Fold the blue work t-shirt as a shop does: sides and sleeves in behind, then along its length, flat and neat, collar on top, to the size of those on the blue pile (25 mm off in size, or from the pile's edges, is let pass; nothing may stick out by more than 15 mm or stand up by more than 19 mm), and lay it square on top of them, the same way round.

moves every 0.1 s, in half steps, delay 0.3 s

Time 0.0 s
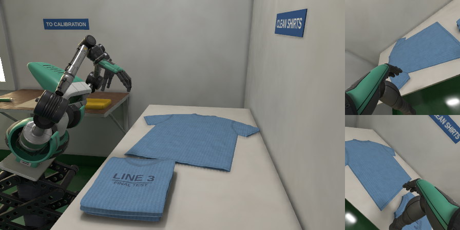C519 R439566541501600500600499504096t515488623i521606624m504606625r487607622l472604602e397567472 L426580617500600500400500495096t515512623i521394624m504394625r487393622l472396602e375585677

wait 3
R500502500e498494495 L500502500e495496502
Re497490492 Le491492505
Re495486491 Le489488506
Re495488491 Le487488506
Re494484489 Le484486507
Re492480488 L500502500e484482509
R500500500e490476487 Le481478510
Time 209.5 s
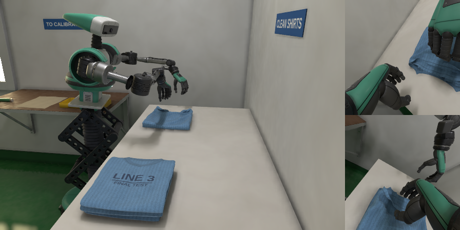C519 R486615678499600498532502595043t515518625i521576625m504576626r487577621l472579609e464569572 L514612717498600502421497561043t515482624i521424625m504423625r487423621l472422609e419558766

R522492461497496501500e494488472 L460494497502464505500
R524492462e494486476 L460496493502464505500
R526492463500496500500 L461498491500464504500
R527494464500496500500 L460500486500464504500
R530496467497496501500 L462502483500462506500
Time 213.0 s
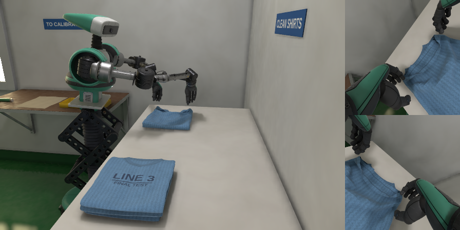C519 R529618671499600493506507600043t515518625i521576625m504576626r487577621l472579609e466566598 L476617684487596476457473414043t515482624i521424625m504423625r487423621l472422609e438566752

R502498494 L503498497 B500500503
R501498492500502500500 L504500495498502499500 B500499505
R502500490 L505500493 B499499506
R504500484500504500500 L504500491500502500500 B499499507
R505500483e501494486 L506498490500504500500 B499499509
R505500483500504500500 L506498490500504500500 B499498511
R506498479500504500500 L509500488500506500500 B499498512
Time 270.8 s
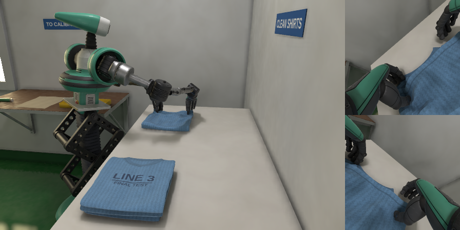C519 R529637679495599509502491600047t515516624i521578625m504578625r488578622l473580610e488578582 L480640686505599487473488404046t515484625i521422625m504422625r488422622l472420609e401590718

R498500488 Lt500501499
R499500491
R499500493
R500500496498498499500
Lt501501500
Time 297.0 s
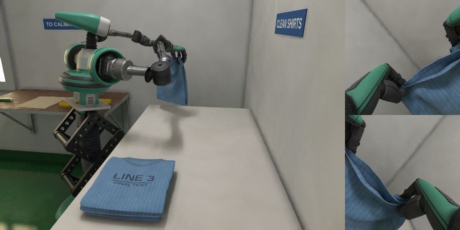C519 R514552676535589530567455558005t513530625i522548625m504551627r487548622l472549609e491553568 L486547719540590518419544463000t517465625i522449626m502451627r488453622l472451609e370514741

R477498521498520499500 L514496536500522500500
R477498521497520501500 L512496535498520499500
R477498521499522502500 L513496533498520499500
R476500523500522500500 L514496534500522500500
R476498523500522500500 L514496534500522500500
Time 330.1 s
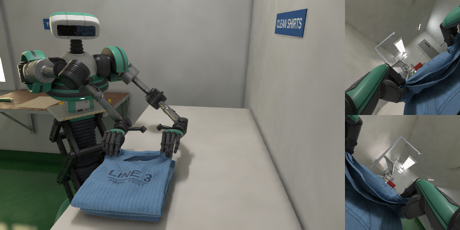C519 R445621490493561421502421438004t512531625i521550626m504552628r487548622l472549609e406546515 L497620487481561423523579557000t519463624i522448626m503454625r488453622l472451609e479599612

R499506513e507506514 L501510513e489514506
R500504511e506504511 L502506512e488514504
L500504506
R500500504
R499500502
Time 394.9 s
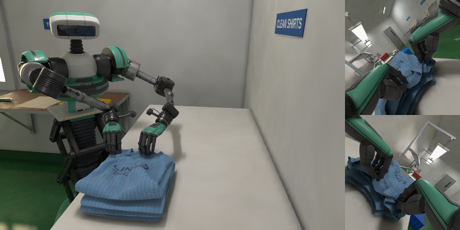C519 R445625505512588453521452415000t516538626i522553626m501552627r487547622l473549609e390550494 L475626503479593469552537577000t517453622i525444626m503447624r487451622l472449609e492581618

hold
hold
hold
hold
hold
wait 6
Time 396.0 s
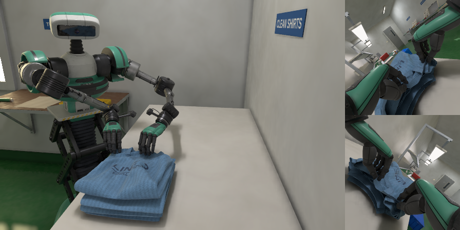C519 R445625507513587452520450416000t516538626i522553626m501552627r487547622l473549609e391551495 L475626503479593469552537577000t517453622i525444626m503447624r487451622l472449609e492581618

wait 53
R501500498
R500500496501500503500
R499500491503500503500
R500500489504500501500
R501502487504500500500e493490495
R501502487504500501500
R501500487504500501500
R501502487504502501500
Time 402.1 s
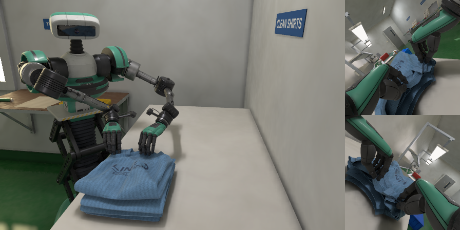C519 R445626504511588454521453415000t516538626i522553626m501551627r487547622l473549609e389550494 L475626503479593469552537577000t517453622i525444626m503447624r487451622l472449609e492581618

R502500490504500501500
R500500494504500501500
R500500496
hold
hold
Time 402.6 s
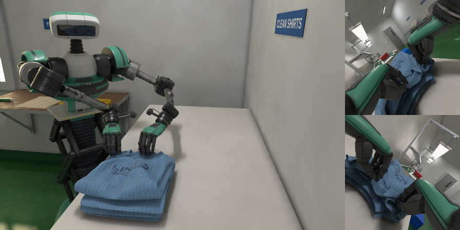C519 R445626502510590457521456413000t516538626i522553626m501551627r487547622l473549609e387549492 L475626503479593469552537577000t517453622i525444626m503447624r487451622l472449609e492581618

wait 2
R499500502t504537482i497481491m504490494r500502500l499502500
R499498504t501518492i498497498m503500497r499511501l498510501
R498498506t499494498i499511499m501513498r499519500l499518501
R500500506t499485499i499515500m500520501r500519500l500520500
R500500506t499481500i500517499m500516499l501513499
Rt500488500i500509499m500508499r501506499l501506499
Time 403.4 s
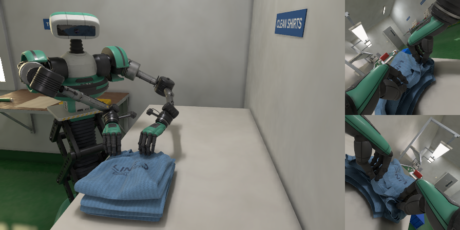C519 R445626502510590457521456413001t516539625i521556627m504554626r487554623l471555610e387549492 L475626503479593469552537577000t517453622i525444626m503447624r487451622l472449609e492581618

R499498504t500496500i500502499m500501499l501503499
R498500506t500501500m500499500
R498500506
R498500506t500501500
R500498506
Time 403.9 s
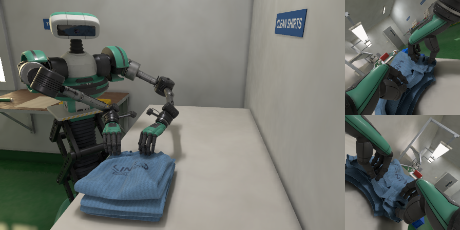C519 R445626503510590457521456413033t515523624i521571625m504571625r488570621l472572609e388549493 L475626503479593469552537577000t517453622i525444626m503447624r487451622l472449609e492581618

hold
R499500502
hold
hold
hold
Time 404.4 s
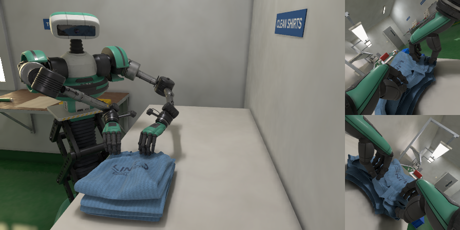C519 R444626504510590457521456413031t515524624i521570625m504570625r488570621l473573609e388550493 L475626503479593469552537577000t517453622i525444626m503447624r487451622l472449609e492581618

R500488500500498500500t500494500i500506500m500506500r500507500l500506500
R498476499500496500500t500488500i500512500m500512500r500512500l500512500
R496468494500496500500t500483500i500516500m500516500r500514501l500516500
R492468488500494500500t500482500i500517500m500517500r500516500l501512499
R488470480498494499500t500482500i500515500m500517500r500518500l500514496e477466487
R485474473498494499500t500483499i500517499m500518500r500516499l499514494
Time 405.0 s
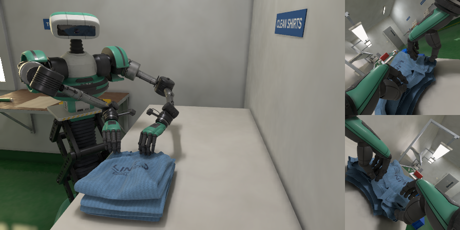C519 R444622504511590457523456413053t515513624i521581625m504581625r488581622l472585609e386547491 L475626503479593469552537577000t517453622i525444626m503447624r487451622l472449609e492581618

R482478465500492500500t500486499i500514499m500514500r500514500l499512494
R478484459500492500500r500509500
R475490454498492499500l500504498
R476496452498492499500e452478481
R476500447500492500500
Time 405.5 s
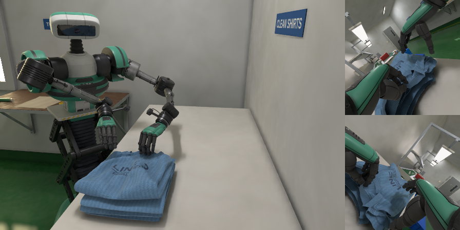C519 R440616496514590458529455415096t515489623i521606624m504605626r487605622l472601604e377539486 L475626503479593469552537577000t517453622i525444626m503447624r487451622l472449609e492581618

R477502445501492498500e436494477
R474506447498490499500e427510473
R476508447498490499500e425520477
R477508445498490499500e423522482
R477510445498492499500e426520486 L500498500
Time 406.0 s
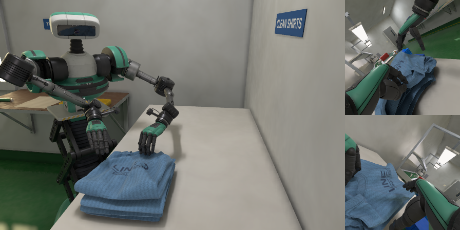C519 R434617483518589458535455418096t515488623i521606624m504606625r487607622l472604602e362537480 L475626503479593469552537577000t517453622i525444626m503447624r487451622l472449609e492582618

R477514450500492500500e431526490 L499502502
R481512449500492500500e429528493
R483508450499492497500e430526498
R483510452499492497500e439524502
R483514457498492499500e447526503
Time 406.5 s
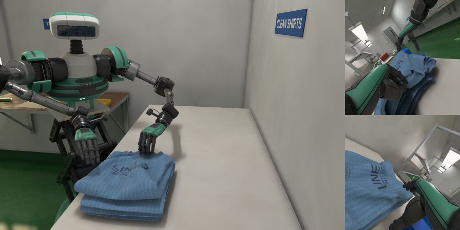C519 R429619469521589460542455421096t515488623i521606624m504606625r487607622l472604602e343543477 L475626503479593469552537577000t517453622i525444626m503447624r487451622l472449609e492582618

R487510458498492499500e455526506
R490508461500494500500e457524506
R490508466501494498500e465522507
R490508470e472518506
R493506474498496499500e481516505
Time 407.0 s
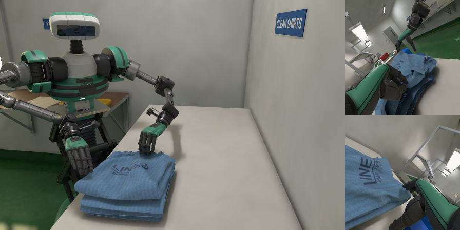C519 R426622457524589460547454425096t515488623i521606624m504606625r487607622l472604602e330550478 L475625503479593469552537577000t517453622i525444626m503447624r487451622l472449609e492581618

R498504484
hold
hold
R499498502
hold
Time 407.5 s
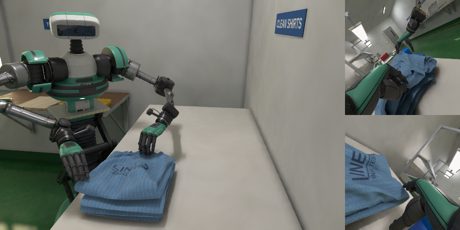C519 R425624452526588461549453427096t515488623i521606624m504606625r487607622l472604602e325553479 L475626503479593469552537577000t517453622i525444626m503447624r487451622l472449609e492581618

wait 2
Rt510506502i500505498m500502500
Rt541531500i502515493m500511498r500506498l499501499
Rt559561485i504530481m500530490r498516493l496506496
Rt546584464i505529479m501540481r497524488l492513490
Rt503586453i504523479m501528485r496526483l490515487
Rt483558465i502510489m501514489l492512488
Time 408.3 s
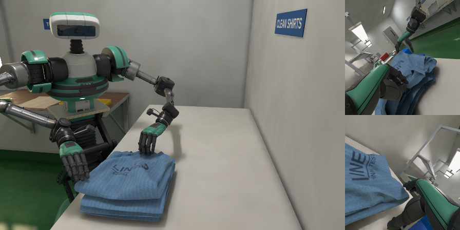C519 R425623452526588461549453427095t542504625i522616620m504613625r487610621l472604602e325553479 L475626503479593469552537577000t517453622i525444626m503447624r487451622l472449609e492581618

Rm500508492r498510491
Rt493509493i500500499r499507493
Rt494504498l499504496
Rt496502500i500500499r500504497
Rt496501500i501504495l499503496
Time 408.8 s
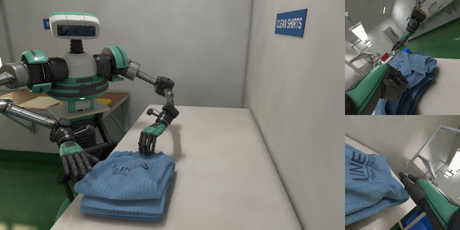C519 R425623452526588461549453427030t560601576i526641600m505652604r483640602l462618591e325553479 L475626503479593469552537577000t517453622i525444626m503447624r487451622l472449609e492581618

Rl499502497
Rl499502497
R502502501502500501500
R506504502504500501500
R509506504504500501500i500503496
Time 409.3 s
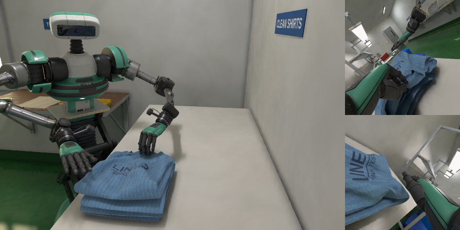C519 R425623452526588461549453427028t555604574i527640601m504654602r483645598l461620589e325553479 L475626503479593469552537577000t517453622i525444626m503447624r487451622l472449609e492581618

R509508506504500501500t500501500
R507508505503500503500
R507508505503500503500
R507506503504500501500
R507508503504500501500t501500500
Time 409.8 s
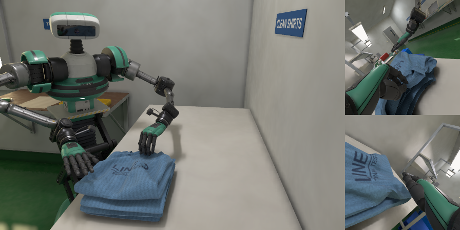C519 R426625453525590463549456425028t556604574i526640601m504654602r483645598l461620588e327553478 L475626503479593469552537577000t517453622i525444626m503447624r487451622l472449609e492581618

R506508502
R505510504504500501500
R506508502504500501500t497501500
R506508502503500503500
R504510501503500503500
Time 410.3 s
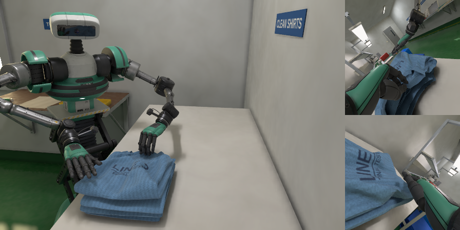C519 R428628454523591466550459424028t557604574i526640601m504654602r483645598l461620588e330554478 L475626503479593469552537577000t517453622i525444626m503447624r487451622l472449609e492581618

R502512501t502499500
R502510501504500501500t502499500
R501510503
R501510503
R501512503
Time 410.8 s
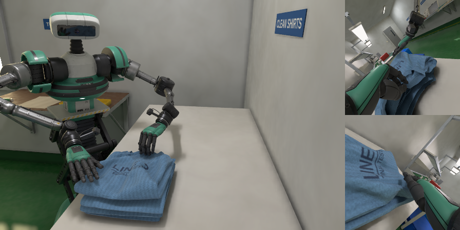C519 R429630454521592468551462423028t555604574i526640601m504654602r483645598l460621588e332554477 L475626503479593469552537577000t517453622i525444626m503447624r487451622l472449609e492581618

R502510501
R500510500e509500499
R500512500
R501512503
R501512503
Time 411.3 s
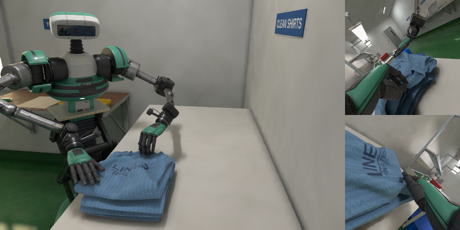C519 R429633455521593469551463422028t556604574i526640601m504654602r483645598l460621588e333555477 L475626503479593469552537577000t517453622i525444626m503447624r487451622l472449609e492581618

R501510503
R502510501
R502512501
R501512503
R500512504
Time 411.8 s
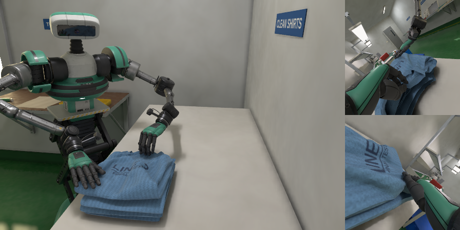C519 R429637455521593469551463422028t556604574i526641601m504654602r483645598l460621588e335557477 L475626503479593469552537577000t517453622i525444626m503447624r487451622l472449609e492581618

R500510504
R502508505i501503495
R501508507i501504495
R501508507i501504494
R501510507i500502496
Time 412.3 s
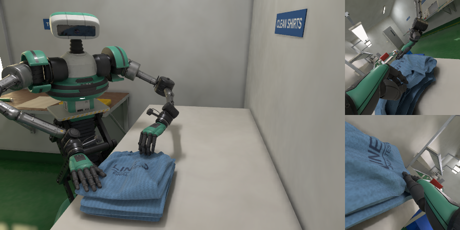C519 R430639456521593469551463422028t556604574i526641600m504654602r483645598l460621588e336558477 L475626503479593469552537577000t517453622i525444626m503447624r487451622l472449609e492581618

R501506507i500501496
R501502507
R503500510i501502494m500499501
R503502510i501500500
R503500510i500499503
